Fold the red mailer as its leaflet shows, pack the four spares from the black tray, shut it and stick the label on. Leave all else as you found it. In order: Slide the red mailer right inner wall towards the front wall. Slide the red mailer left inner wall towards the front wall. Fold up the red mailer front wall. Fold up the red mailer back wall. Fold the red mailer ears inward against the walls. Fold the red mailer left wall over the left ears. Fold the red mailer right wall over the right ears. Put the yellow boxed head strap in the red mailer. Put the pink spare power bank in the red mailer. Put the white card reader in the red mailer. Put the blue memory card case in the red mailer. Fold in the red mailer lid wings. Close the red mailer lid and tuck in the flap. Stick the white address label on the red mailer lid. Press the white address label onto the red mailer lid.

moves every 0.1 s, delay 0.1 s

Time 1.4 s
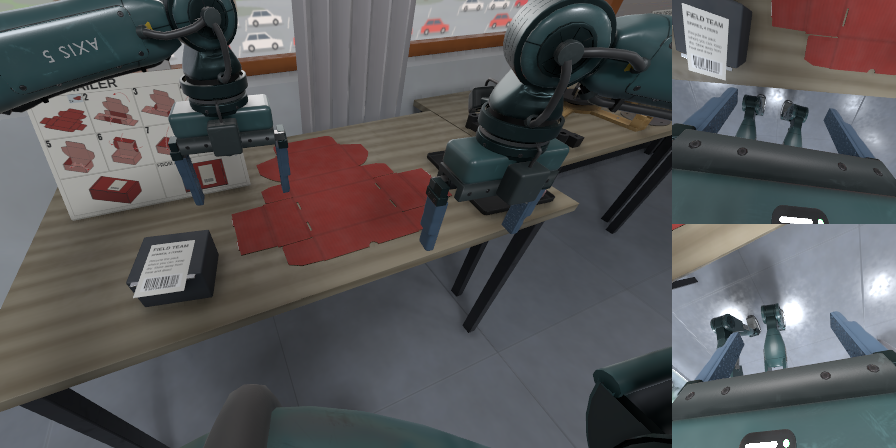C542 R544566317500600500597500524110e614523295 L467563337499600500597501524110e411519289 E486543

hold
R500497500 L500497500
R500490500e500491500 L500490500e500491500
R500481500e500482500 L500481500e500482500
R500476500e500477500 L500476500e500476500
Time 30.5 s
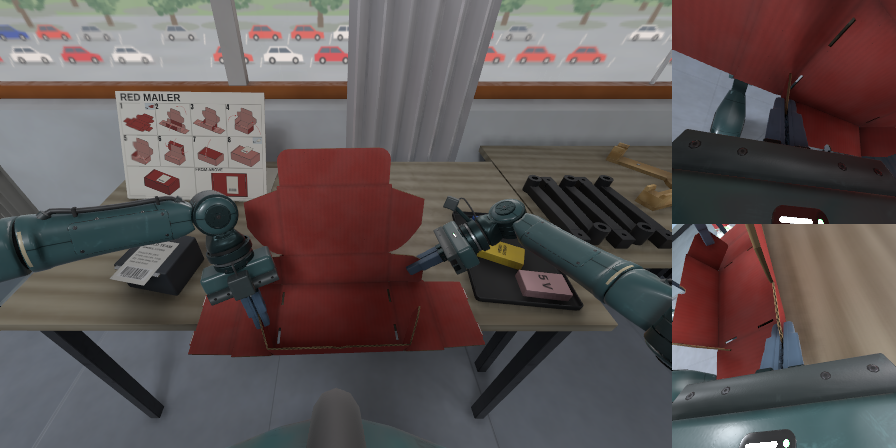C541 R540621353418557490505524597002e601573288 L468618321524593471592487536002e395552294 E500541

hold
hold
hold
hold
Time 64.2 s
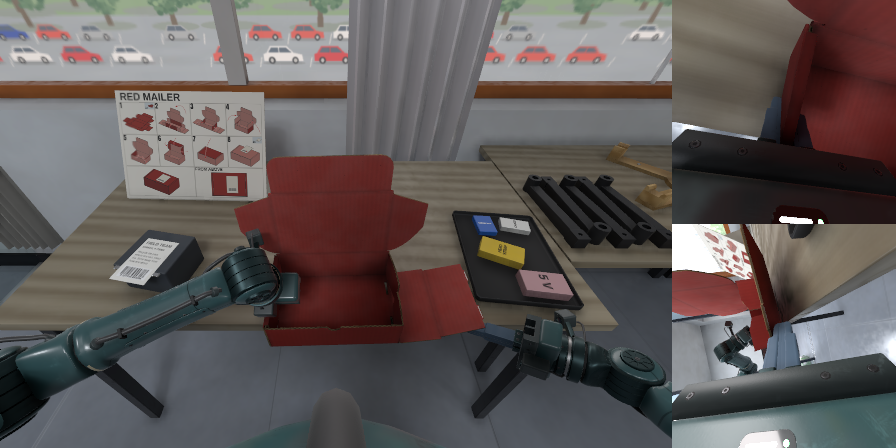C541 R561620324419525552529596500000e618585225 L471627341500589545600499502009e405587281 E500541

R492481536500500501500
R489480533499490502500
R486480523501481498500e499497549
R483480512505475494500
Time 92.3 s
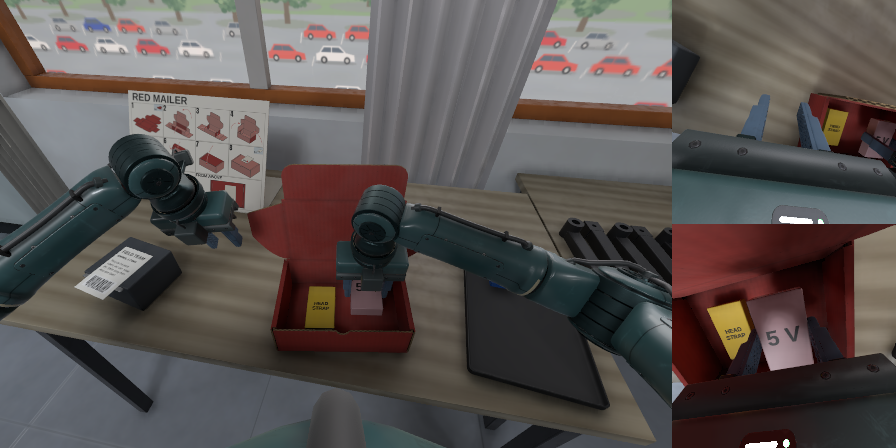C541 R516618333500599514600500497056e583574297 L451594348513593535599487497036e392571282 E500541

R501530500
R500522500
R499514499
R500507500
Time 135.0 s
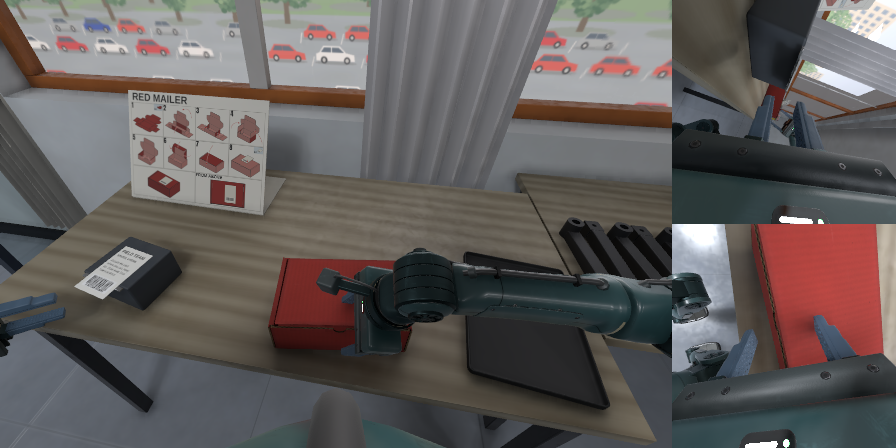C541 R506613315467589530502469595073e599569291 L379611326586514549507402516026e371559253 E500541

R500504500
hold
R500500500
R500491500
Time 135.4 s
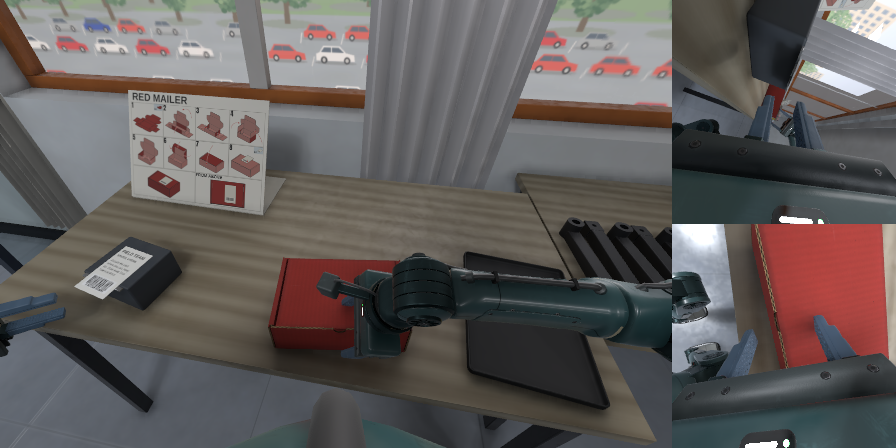C541 R506614315467589530502469595073e599570291 L379611326586514549507402516026e371559253 E500541

R502480502499500499460
R512473516496501496460
R524472529491501492460
R530472537488502491460
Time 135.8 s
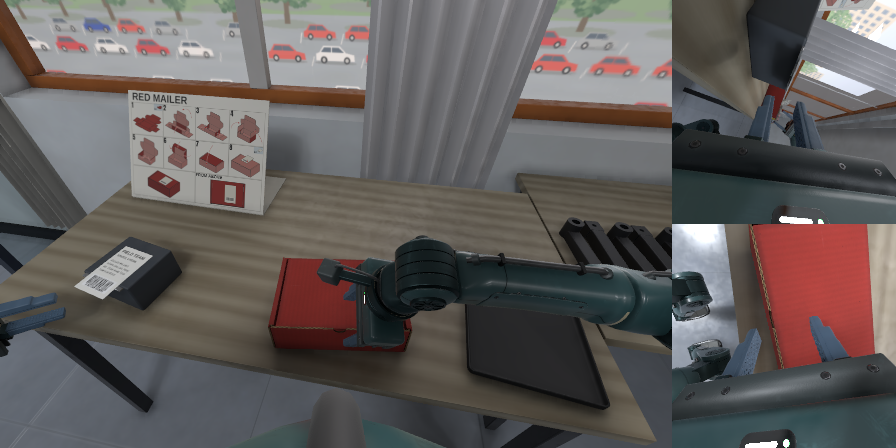C541 R510606319471592526502473596054e599562294 L379611326586514549507402516026e371559253 E500541

R530472537488502491460
R530472536489502490460
R528473533489502490500
R517483520493501494500
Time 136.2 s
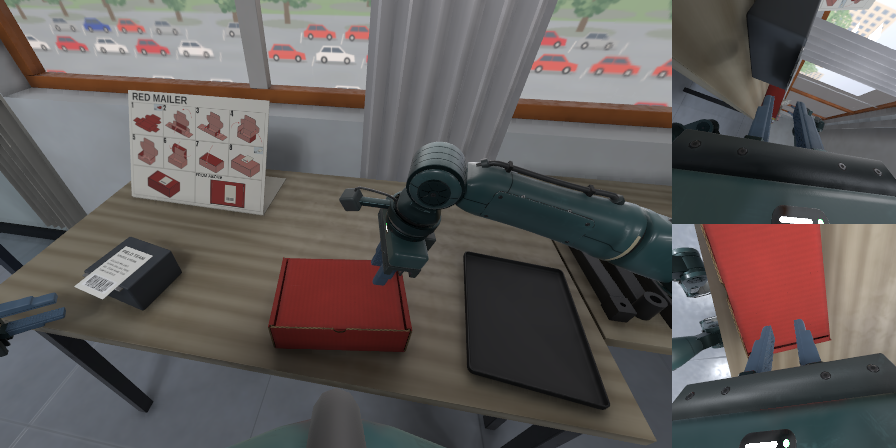C541 R521596333483598512502488599023e598554297 L379611326586514549507402516026e371559253 E500541

R506494508
L500500500
hold
hold
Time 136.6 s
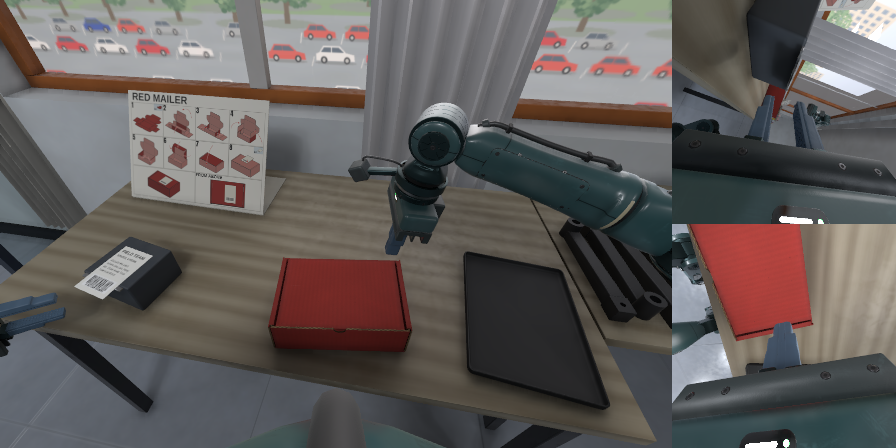C541 R526591338488599506502494600000e597551299 L379611326586514549507402516026e371559253 E500541

hold
hold
R501501500
hold
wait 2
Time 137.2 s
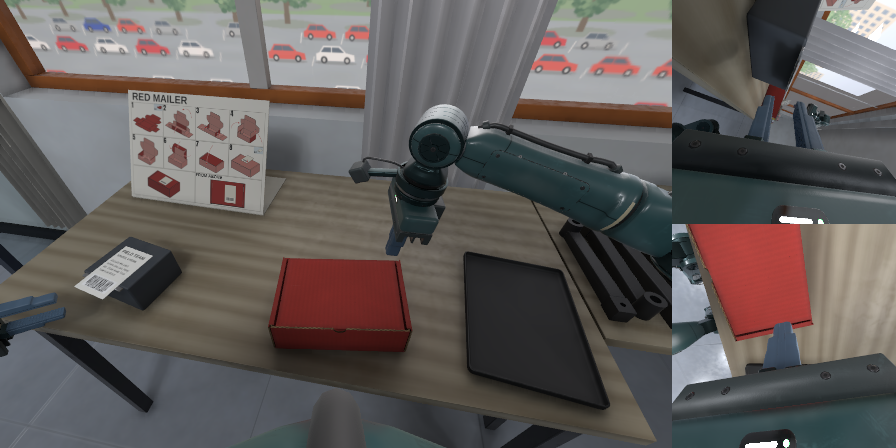C541 R526592338488599506502494600000e597551299 L379611326586514549507402516026e371559253 E500541

L505500506
L511500512
L514501515
L513501514
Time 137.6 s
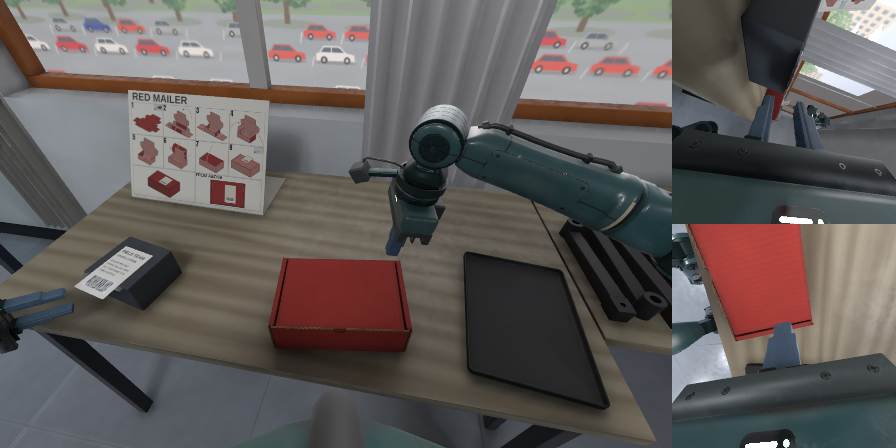C541 R526592338488599506502494600000e597551299 L382611329586514549506402516026e371559254 E500541

L513500515
L512500514
L508500508
L502500503
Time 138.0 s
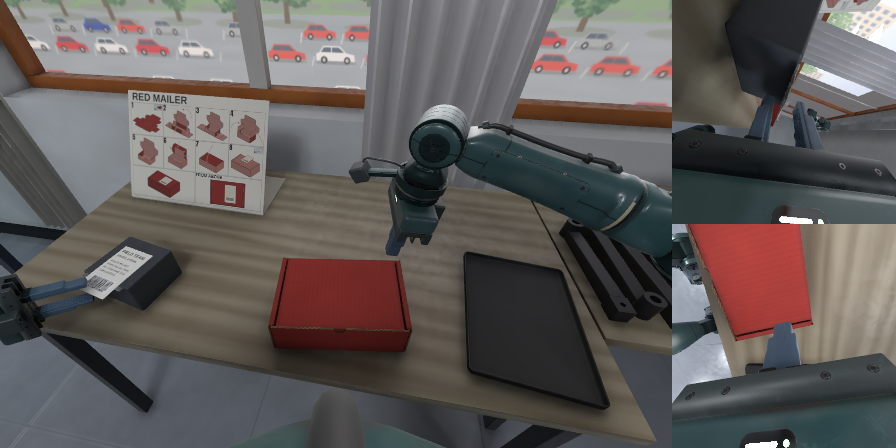C541 R526592338488599506502494600000e597551299 L387611335586514549507402516026e372560256 E500541

hold
L500500500500500500474
hold
hold
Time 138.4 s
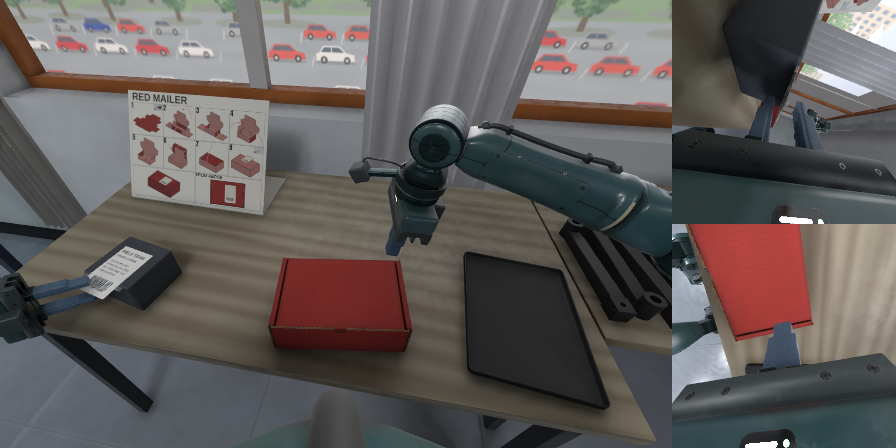C541 R526592338488599506502494600000e597551299 L387611336586514549507402516021e372560256 E500541

hold
hold
hold
L500504500499500500500
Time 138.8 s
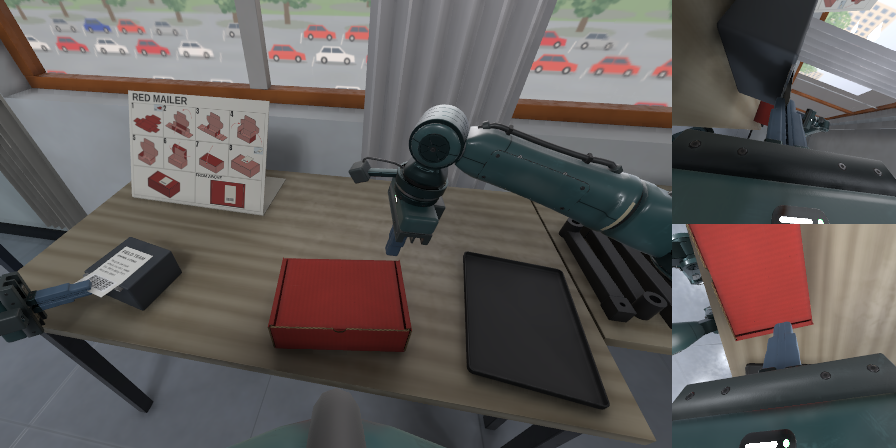C541 R526592338488599506502494600000e597551299 L387610336586513549506401515000e372560257 E500541

hold
hold
L499498498
L498492496
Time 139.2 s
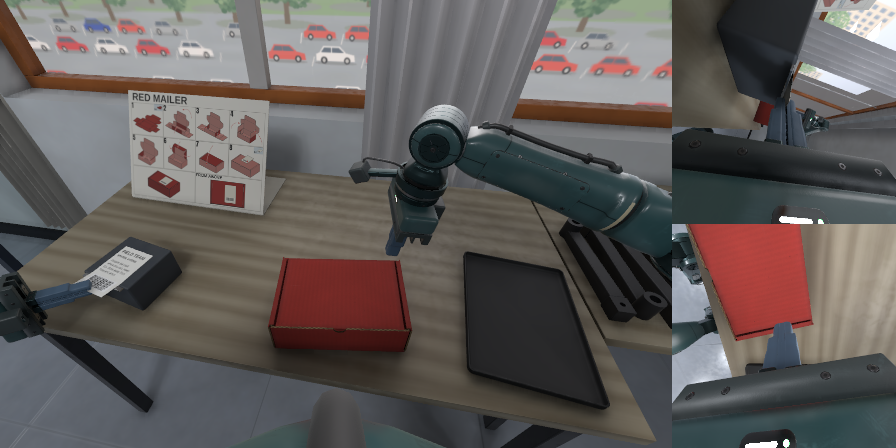C541 R526592338488599506502494600000e597551299 L387610336586513549506401515000e372560256 E500541

L495481494
L493472492
L495468492500501501500
L503470493501502501500
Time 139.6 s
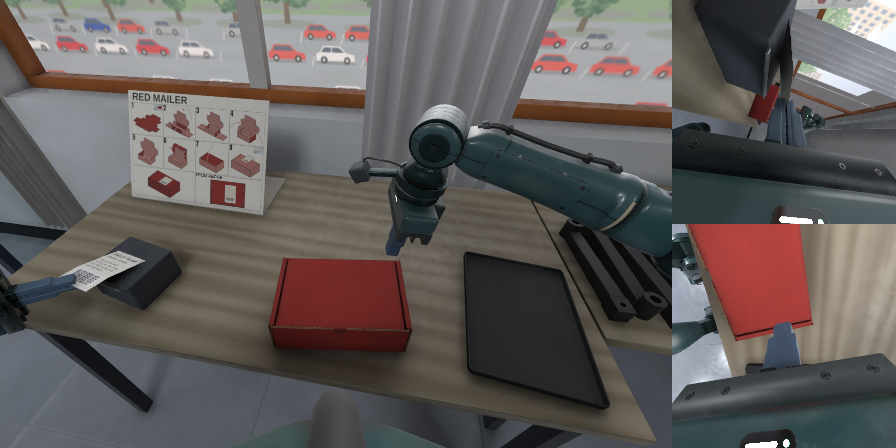C541 R526592338488599506502494600000e597551299 L385602333586514549507402516000e369554252 E500541

L525478499502503501500
L548487504502503501500
L561493507502502501500
L564495506
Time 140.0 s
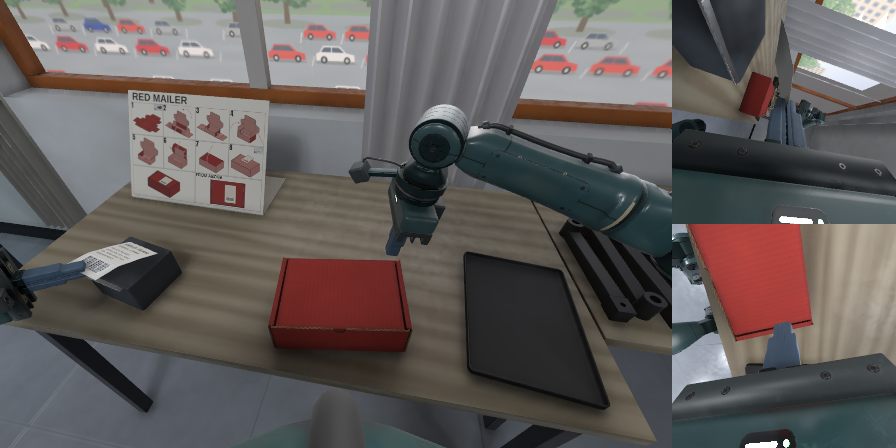C541 R526592338488599506502494600000e597551299 L402593333588514546509401513000e366546245 E500541

L565497505
L565497505501499500500
L566496504501498500500
L567496503500497500500
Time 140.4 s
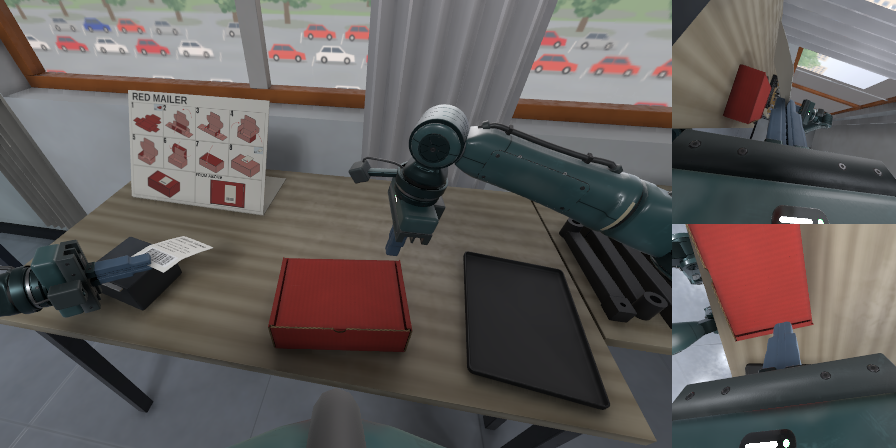C541 R526592338488599506502494600000e597551299 L426592335587514547509401512000e367546245 E500541

L566497501500496500500
L566498500500496500500
L566498498500495500500
L566499497500495500500
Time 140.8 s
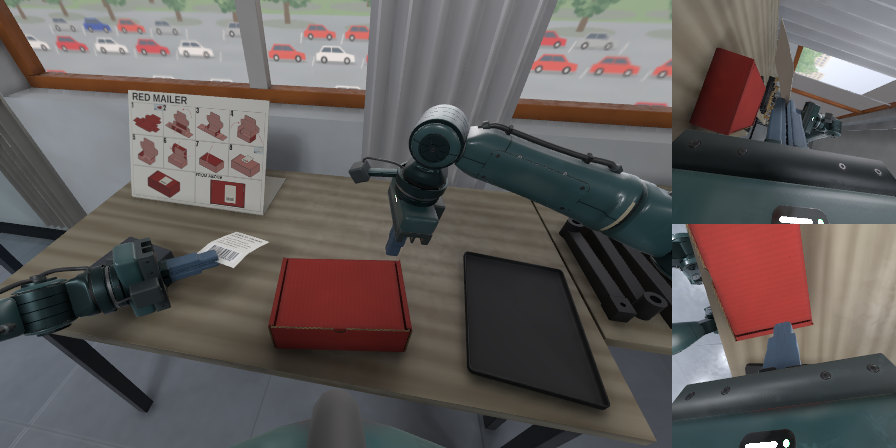C541 R526592338488599506502494600000e597551299 L454590335584514552509401512000e368551250 E500541

L567501493499494500500
L566503490499492499500
L564505485499490499500
L561508482498488499500e566589477
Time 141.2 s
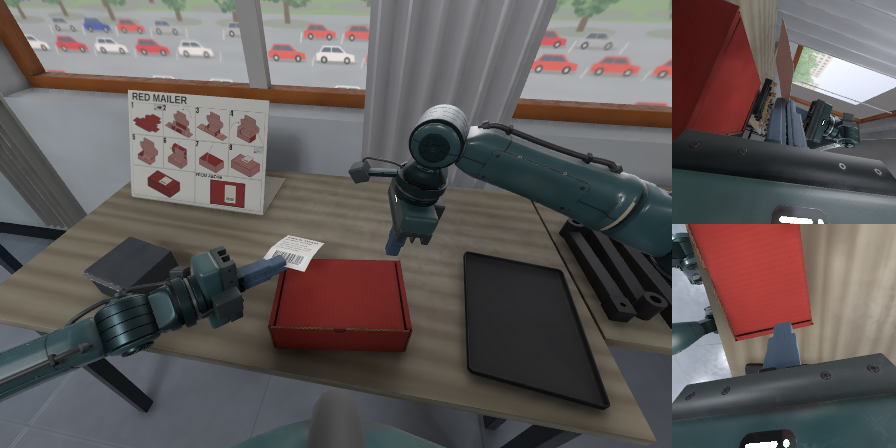C541 R526592338488599506502494600000e597551299 L487591331578513561506401514000e383583253 E500541

L556513479498485499500e578578465
L551517477498484498500
L534512483498489498500
hold
